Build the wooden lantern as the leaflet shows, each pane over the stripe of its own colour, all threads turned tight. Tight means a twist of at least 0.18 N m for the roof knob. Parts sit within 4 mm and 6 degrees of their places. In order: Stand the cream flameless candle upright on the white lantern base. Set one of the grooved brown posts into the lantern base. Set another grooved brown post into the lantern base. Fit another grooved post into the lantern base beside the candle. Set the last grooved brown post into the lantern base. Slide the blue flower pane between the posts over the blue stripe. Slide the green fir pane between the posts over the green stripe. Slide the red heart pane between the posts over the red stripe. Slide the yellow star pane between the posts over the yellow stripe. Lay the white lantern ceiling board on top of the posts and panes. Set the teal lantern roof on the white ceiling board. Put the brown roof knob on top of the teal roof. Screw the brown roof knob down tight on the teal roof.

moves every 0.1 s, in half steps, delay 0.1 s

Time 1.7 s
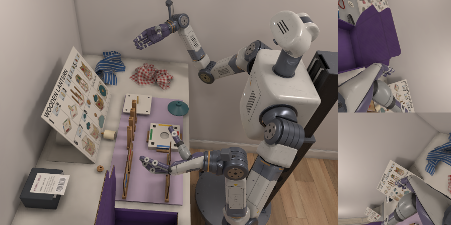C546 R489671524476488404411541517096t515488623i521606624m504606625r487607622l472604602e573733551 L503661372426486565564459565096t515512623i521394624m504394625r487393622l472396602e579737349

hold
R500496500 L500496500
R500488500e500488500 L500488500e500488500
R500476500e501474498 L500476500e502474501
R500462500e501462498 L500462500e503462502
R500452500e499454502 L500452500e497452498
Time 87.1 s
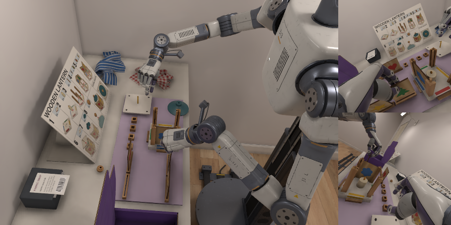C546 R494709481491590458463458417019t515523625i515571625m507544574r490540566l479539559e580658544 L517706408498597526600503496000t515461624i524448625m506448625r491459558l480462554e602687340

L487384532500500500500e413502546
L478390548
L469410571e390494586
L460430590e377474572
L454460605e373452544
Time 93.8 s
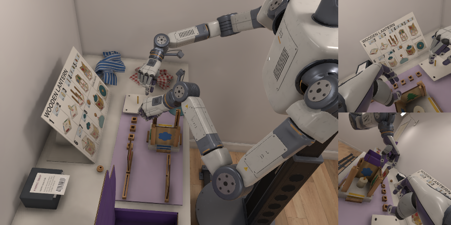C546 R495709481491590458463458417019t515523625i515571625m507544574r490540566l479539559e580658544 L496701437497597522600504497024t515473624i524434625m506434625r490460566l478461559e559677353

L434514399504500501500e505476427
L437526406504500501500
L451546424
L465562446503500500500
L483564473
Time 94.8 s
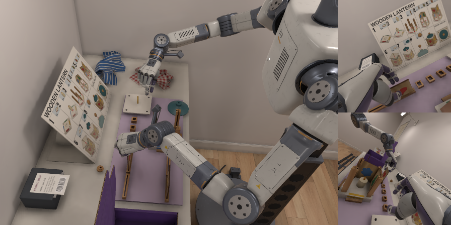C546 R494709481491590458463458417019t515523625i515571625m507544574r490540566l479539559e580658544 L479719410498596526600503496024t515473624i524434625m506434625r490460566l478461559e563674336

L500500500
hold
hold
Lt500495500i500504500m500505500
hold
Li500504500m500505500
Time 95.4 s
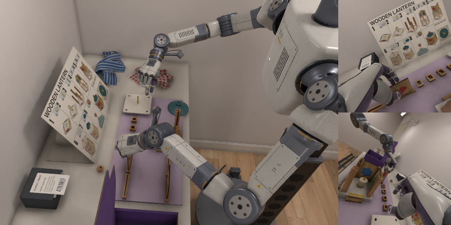C546 R494709481491590458463458417019t515523625i515571625m507544574r490540566l479539559e580658544 L479720410498596526600503496019t515470624i524436625m506436625r490460566l478461559e564674337

Lt500496500i500504500m500505500
Lt500496500i500504500m500505500
Lt500496500i500504500m500505500
Lt500496500i500504500m500505500
Lt500496500i500504500m500505500
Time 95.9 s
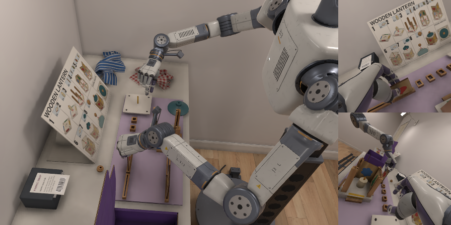C546 R494709481491590458463458417019t515523625i515571625m507544574r490540566l479539559e580658544 L479720410498596526600503496006t515464624i524442625m506444626r490460566l478461559e563674337

Lt500496500i500505500m500505500
Lt500501500i500505500m500501499
Lt500494498i499502499m499504498
L500502500t502481493i498506497m499509495r500499498l501500498
Lt504470486i497511494m499514492r500500497
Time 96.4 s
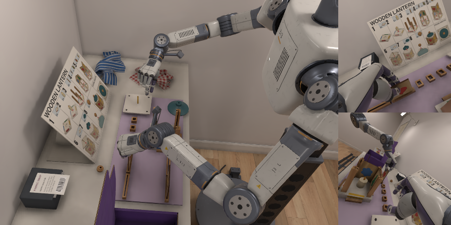C546 R494709481491590458463458417019t515523625i515571625m507544574r490540566l479539559e580658544 L479720410498596526600503496001t515463624i524447625m506447626r490460566l478461559e563674337

Lt504468484i497513494m499516491l501500497
Lr500500497
Lt504470485i496513494l501501497
hold
hold
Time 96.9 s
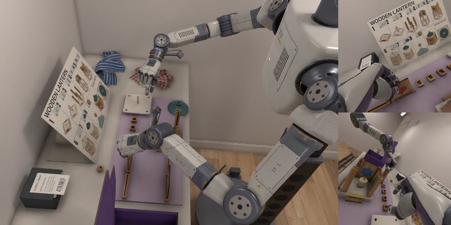C546 R494709481491590458463458417019t515523625i515571625m507544574r490540566l479539559e580658544 L479720410498597526600503496000t515460624i524447625m504447625r491460561l480461555e564674337

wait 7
L500480500
L500460500
L502434501
L505416503e478478487
L511396508e472474487
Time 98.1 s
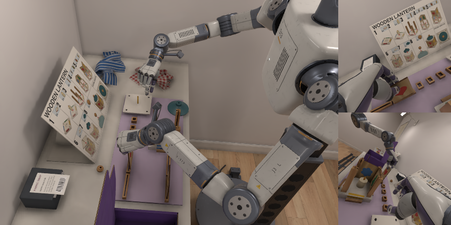C546 R494709481491590458463458417019t515523625i515571625m507544574r490540566l479539559e580658544 L479713410498596526600503496000t515460624i523446625m504448625r491460561l480462554e562673335

L521386515e470474493
L539388528
L555396540
L572418554
L585438563
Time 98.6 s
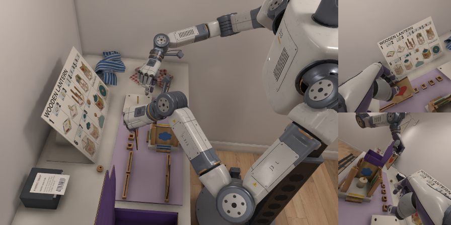C546 R494709481491590458463458417019t515523625i515571625m507544574r490540566l479539559e580658544 L486686415497596526600504496000t516460624i523446625m504448625r491460561l480462554e556668335

L597460571
L603478573e494520557
L606492576
L603500573
L590514567
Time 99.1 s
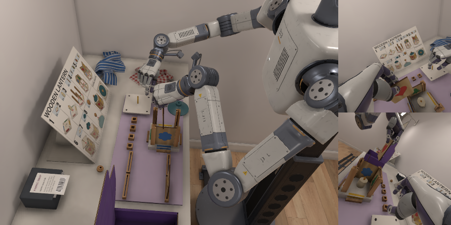C546 R494709481491590458463458417019t515523625i515571625m507544574r490540566l479539559e580658544 L510676432497596526600504496000t516460624i523446625m504448625r491460561l480462554e554672348

L574526555
L544536531
L517534510
L503524500500502497500
Le497498493
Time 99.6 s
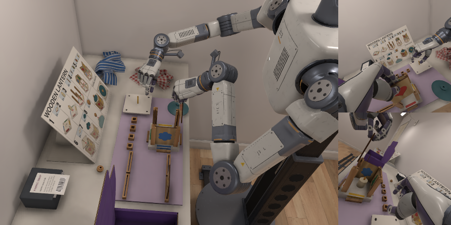C546 R494709481491590458463458417019t515523625i515571625m507544574r490540566l479539559e580658544 L526682443498597526600504496000t516460624i523446625m504448625r491460561l480462554e558678357

hold
hold
hold
L500504500501504506500
L500508500500510510500
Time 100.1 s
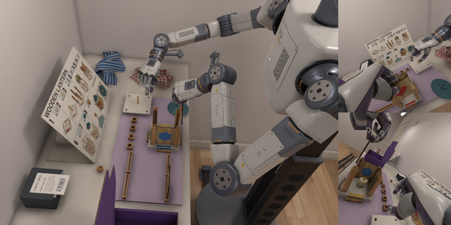C546 R494709481491590458463458417019t515523625i515571625m507544574r490540566l479539559e580658544 L526683443499597526600502495000t516460624i523446625m504448625r491460561l480462554e558678357

L503512500502512511500
L502508501502510511500
L500506500
hold
hold
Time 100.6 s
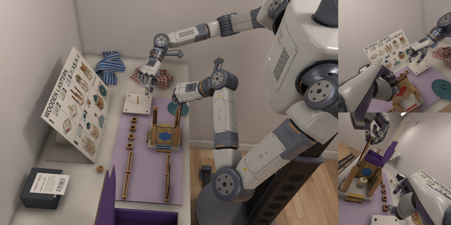C546 R494709481491590458463458417019t515523625i515571625m507544574r490540566l479539559e580658544 L525685443493596527599511488000t516460624i523446625m504448625r491460561l480462554e559678352

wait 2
L501498498
L501500498
L500506500
L500510500
L500512500
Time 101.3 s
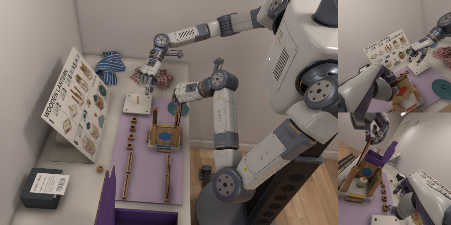C546 R494709481491590458463458417019t515523625i515571625m507544574r490540566l479539559e580658544 L525686443493596527599511488000t516460624i523446625m504448625r491460561l480462554e560678352

L500512500
L500512500
L500508500
L500504500
hold
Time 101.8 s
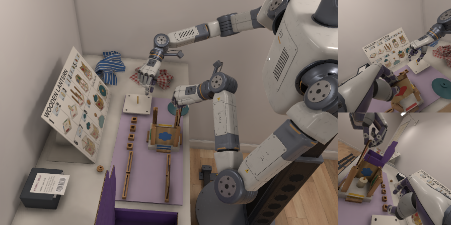C546 R494709481491590458463458417019t515523625i515571625m507544574r490540566l479539559e580658544 L525688443493596527599511488000t516460624i523446625m504448625r491460561l480462554e561678351

hold
hold
L500520500
L500540500
L500558500e517504483
L500564500
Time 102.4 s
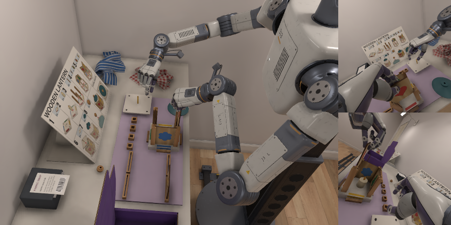C546 R494709481491590458463458417019t515523625i515571625m507544574r490540566l479539559e580658544 L525692443493596527599511488000t516460624i523446625m504448625r491460561l480462554e563679350

L500568500
L503566500
L500556500
L500548500
L500536500e506502495
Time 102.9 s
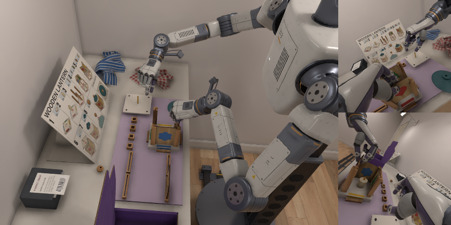C546 R494709481491590458463458417019t515523625i515571625m507544574r490540566l479539559e580658544 L525708443493596527599511488000t516460624i523446625m504448625r491460561l480462554e568681346

L500526500
L498514499
hold
hold
hold
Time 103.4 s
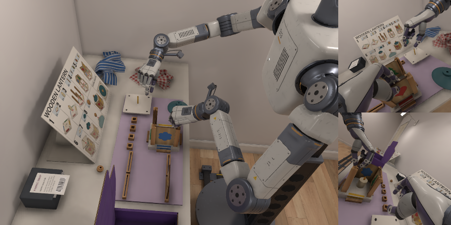C546 R494709481491590458463458417019t515523625i515571625m507544574r490540566l479539559e580658544 L525714443493596527599511488000t516460624i523446625m504448625r491460561l480462554e570681346

Lt502477490i498511496m501512494l500501500
Lt501492497i499504499m500504498l500501500
Lt500501500i500499500m499499500l500499500
Lt500503500i500497500m499497500l500499500
Lt500504500i500495500m499495500
Lt499512500i500488500m500486500r500500502l500500502
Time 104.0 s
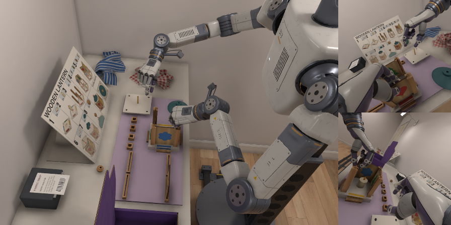C546 R494709481491590458463458417019t515523625i515571625m507544574r490540566l479539559e580658544 L525714443493596527599511488002t516462624i523444625m504446626r491460561l479461554e570681346

Lt499510501i500491500m501489500l500500503
Lm502493500
Lt500501500i501499500r499500502l500500503
Ll500500502
Lr500500502
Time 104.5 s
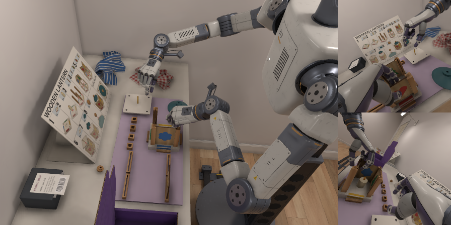C546 R494709481491590458463458417019t515523625i515571625m507544574r490540566l479539559e580658544 L525714443493596527599511488024t515472624i524434625m506434626r490460564l479462559e570681346

Lr500500502
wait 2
L500496500
L500480500
L500462500
L500444497497500500500
L499436484494500501500e474486501
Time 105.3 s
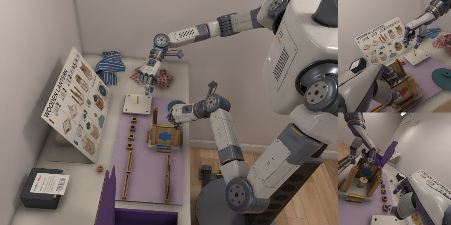C546 R494709481491590458463458417019t515523625i515571625m507544574r490540566l479539559e580658544 L525710443493596527599511488023t515472624i524434625m506434626r490460566l479461559e569681346

L492442450486498500500e472478480
L486460414476494500500e476472458
L481482388468494500500e486468441
L482500381467494498500e496466433
L481514378465494497500e503464431
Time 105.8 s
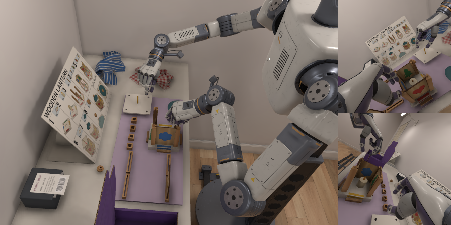C546 R494709481491590458463458417019t515523625i515571625m507544574r490540566l479539559e580658544 L523699428492599512599509489023t515472624i524434625m506434626r490460566l479461559e564676339

L480522380464494499500e509464433
L480528383466494500500e512464435
L480534383467492498500e515464437
L482542391470494498500e518468447
L485546411474496499500e519476460
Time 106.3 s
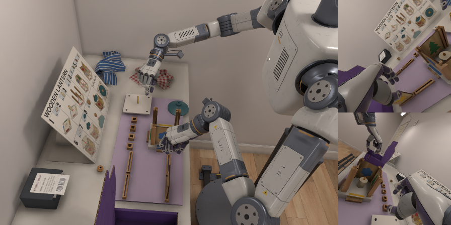C546 R494709481491590458463458417019t515523625i515571625m507544574r490540566l479539559e580658544 L519705396494598482600505493023t515472624i524434625m506434626r490460566l479461559e566666322

L492550443481496499500e516490477
L496550475
L499546494
L500540500
L500524500
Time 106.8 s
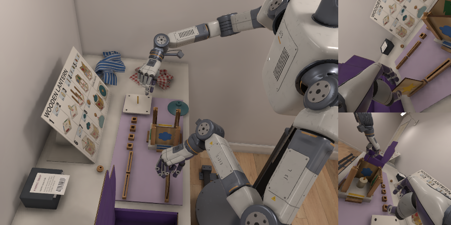C546 R494709481491590458463458417019t515523625i515571625m507544574r490540566l479539559e580658544 L517717382496595469600503495023t515472624i524434625m506434626r490460566l479461559e570664317

hold
hold
hold
Lt500495500i500505500m501506499
hold
Li500506500m500505500
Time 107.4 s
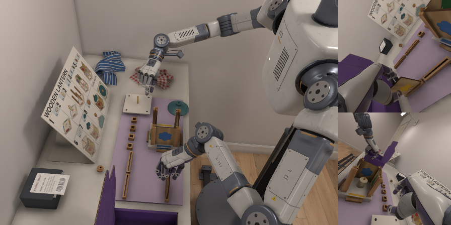C546 R494709481491590458463458417019t515523625i515571625m507544574r490540566l479539559e580658544 L517720382495595469600503495021t515471624i524435626m506435626r490460566l479461559e571665317

Lt500496500i500506500m500505500
Lt500496500i500506500m500505500
L500502500t500496500i500506500m500505500
Lt500496500i500506500m500505500
Lt500496500i500505500m500505500
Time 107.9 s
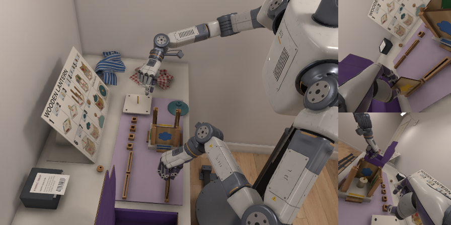C546 R494709481491590458463458417019t515523625i515571625m507544574r490540566l479539559e580658544 L517720382495595469600503495005t515464624i524445626m506444625r490460566l479461559e571665317

Lt500499500i499502499m500501500
Lt501488496i498507497m499504497r500500499l500499499
Lt503476489i496512494m499509494r500500497l501499498
Lt504469484i496516493m499513492l501499497
Lr500500497
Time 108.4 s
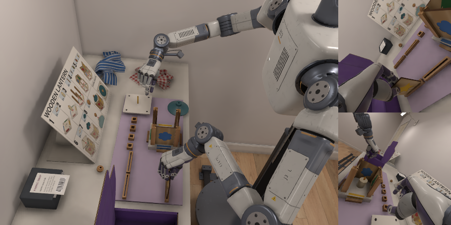C546 R494709481491590458463458417019t515523625i515571625m507544574r490540566l479539559e580658544 L517720382495595469600503495000t515461624i524448626m506447625r490460565l479461558e571665317

Li495516493m498513493l501502497
Li491516492
Ll501501499
hold
hold
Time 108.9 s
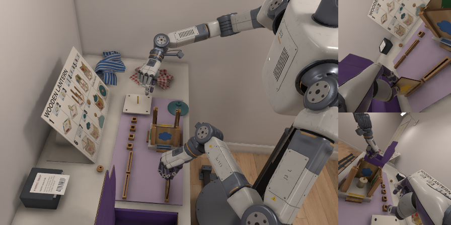C546 R494709481491590458463458417019t515523625i515571625m507544574r490540566l479539559e580658544 L517720382495595469600503495000t516461623i524448626m508448624r490460562l479462554e571665317

Lt504471486
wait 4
L500480500
L500458500
L500432503500502500500
L500416507500506500500e475478494
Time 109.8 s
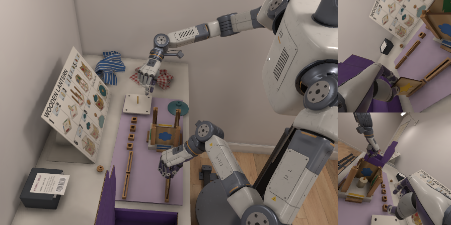C546 R494709481491590458463458417019t515523625i515571625m507544574r490540566l479539559e580658544 L517716382495595469600503495000t516461624i523448625m508448624r490460562l480462555e570664317

L498396520500512500500e463474500
R500500500 L498388533498520499500e454476509
L501390557498534499500e447480523
L501402577500548500500e441480531
L499422598500560500500e439482540
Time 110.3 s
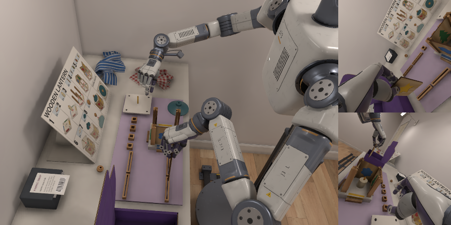C546 R494709481491590458463458417019t515523625i515571625m507544574r490540566l479539559e580658544 L516691389491595470598503480000t516461624i523448625m508448624r490460562l480462555e561659318

L498440609500566500500e439484547
L500462618501572498500e445486549
L500476623501576498500e450486550
L498486626501578498500e453484552
L498492626503578500500e454482553
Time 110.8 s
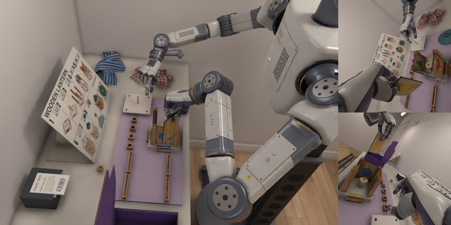C546 R494709481491590458463458417019t515523625i515571625m507544574r490540566l479539559e580658544 L516677417476595480571503429000t516461624i523448625m508448624r490460562l480462555e546655330

L498500624503578500500
L496506623503578500500
L497516611503570500500
L497526594503558500500
L498534555503534500500
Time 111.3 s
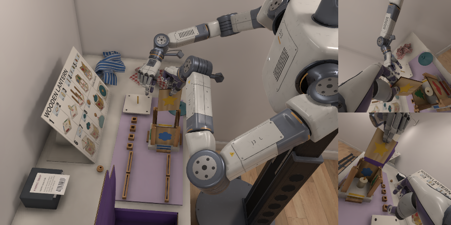C546 R494709481491590458463458417019t515523625i515571625m507544574r490540566l479539559e580658544 L515677449469595499511502401000t516461624i523448625m508448624r490460562l480462555e535650345

L498536520
L499526502501502498500
L500512497
hold
L500502500
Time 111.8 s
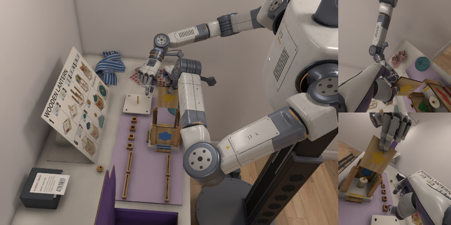C546 R494709481491590458463458417019t515523625i515571625m507544574r490540566l479539559e580658544 L514683456470595504496503400000t516461624i523448625m508448624r490460562l480462555e534651350

hold
hold
L500502500
L500506500503502500500
L500510500
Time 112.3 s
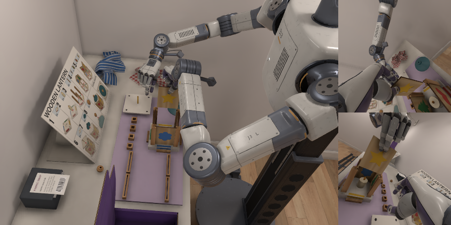C546 R494709481491590458463458417019t515523625i515571625m507544574r490540566l479539559e580658544 L514683456470595504496503400000t516461624i523448625m508448624r490460562l480462555e534651350

L498510499503502500500
L500510500503502500500
L500512500
L501512498
L500512500
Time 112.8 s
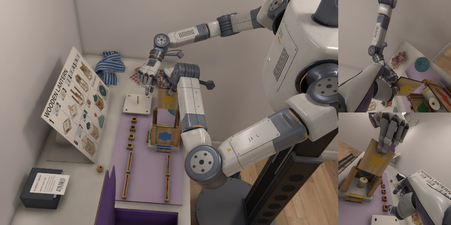C546 R494709481491590458463458417019t515523625i515571625m507544574r490540566l479539559e580658544 L514686456470595507494506400000t516461624i523448625m508448624r490460562l480462555e535652349

L500512500
L500512500
L500508500
L500504500
hold
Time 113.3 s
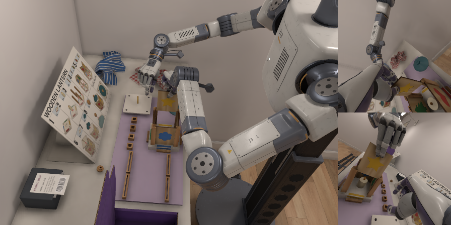C546 R494709481491590458463458417019t515523625i515571625m507544574r490540566l479539559e580658544 L514689456470595507494506400000t516461624i523448625m508448624r490460562l480462555e536654348

hold
L500520500
L500540500
L500558500
L500562500
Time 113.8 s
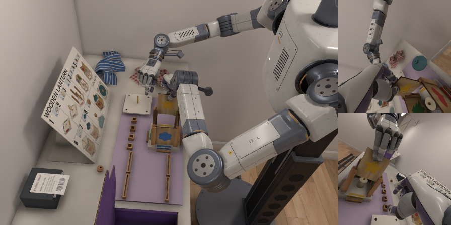C546 R494709481491590458463458417019t515523625i515571625m507544574r490540566l479539559e580658544 L514694456470595507494506400000t516461624i523448625m508448624r490460562l480462555e538655348

L500568500
L500566500
L500558500
L502548501
L500534500
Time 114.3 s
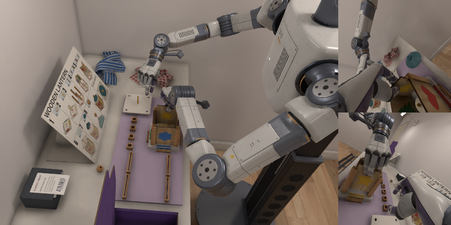C546 R494709481491590458463458417019t515523625i515571625m507544574r490540566l479539559e580658544 L514710456471595507494506400000t516461624i523448625m508448624r490460562l480462555e542662349

L500526500
L500514500
hold
hold
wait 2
Rt500496501i500506501m499501503r500500501
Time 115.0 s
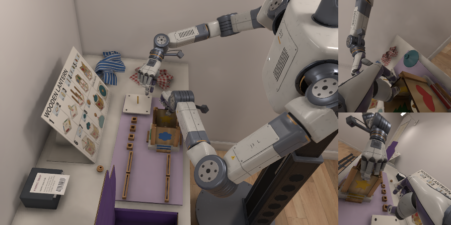C546 R494709481491590458463458417019t515523625i515571625m507544574r490540566l479539559e580658544 L514715456470595507494506400000t516461624i523448625m508448624r490460562l480462555e544664350

Rt500479501i500521499m498508519r499500509l500500502
Rt500459495i500544490m497538539r497517537l500501522
Rt498453485i502544485m500568533r496557547l495530544
Rt500463482i503533484m502570514r497579529l490571532
Rt500480486m499543497r500571500l489578502
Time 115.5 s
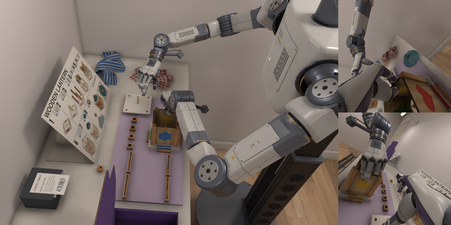C546 R494709481491590458463458417096t514477617i517618615m505595617r486576614l476554598e580658544 L514715456470595507494506400000t516461624i523448625m508448624r490460562l480462555e544664350

Rt501492493i503507495m499517496l494550482
Rt501497497m498511495r501514492l500520484
Rr500504497l501508491
Rt500503502i500497503m500501501r500498502l502501499 Lt503475488i497514493m497511494l500501500
Rt500503502i500499501m500499501 Lt501489496i499506498m499505498l499500500
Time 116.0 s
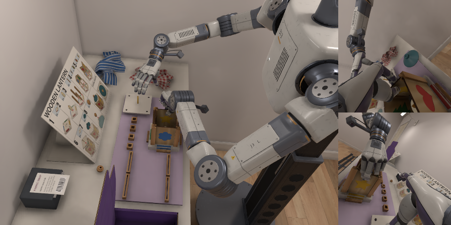C546 R494709481491590458463458417096t515464607i521629607m504629609r487630605l469624585e580658544 L514715456470595507494506400000t516461624i523448625m508448624r490460562l480462555e544664350

Rt500502501i500498502m500498502r500498502l501499501 Lt500501500i500499500m500499500l500499500
Rt500503503i500497502m500499501r500499501l501499501 Lt500503500i500497500m501497500l501500500
Rt500501501i500498502 Lt500504500i500495500m501495500l501500500
Rt500503502i500498501m500499501 Lt500514500i500484500m501485500r500500502l500500502
Rt500499500i500501500 Lt500525500i501473500m501477500
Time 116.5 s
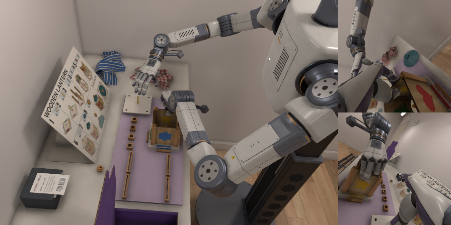C546 R494709481491590458463458417096t515468610i521625611m504627612r487627608l470622587e580658544 L514714456470595507494506400007t516465624i523443626m509443625r490460562l479462555e544664350

Rt500499500i500501500 Lt499532500i502471500m499469500r500500502
Rt500499500 Lt499525500i500478500m499479501r500500502l501500502
Li500485499m497484500r500500502
hold
Ll500499501
